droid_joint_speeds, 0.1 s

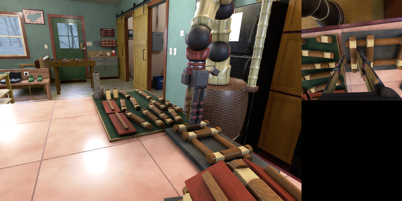R joints -19 12 31 98 0 38 43, 532 176 75, 0 0 -100, 40 92 0, 37. Torso joints 293. Camera 1075 524 331, -66 -69 -30, -73 68 1

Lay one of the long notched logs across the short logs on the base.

[0.34, -0.37, 0.03, 0.35, -0.01, 0.00, 0.29, 0.70, 0.000]
